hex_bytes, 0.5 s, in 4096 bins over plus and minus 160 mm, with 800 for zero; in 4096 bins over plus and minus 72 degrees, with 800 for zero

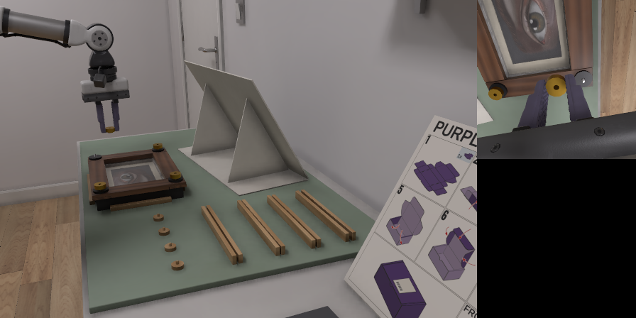R -342 311 1215, 0 100 0, -92 0 -38, 23. Base. Camera 456, -1 32 95, 100 4 0

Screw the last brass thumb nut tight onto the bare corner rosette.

6919A29207F6803709FEE800800800
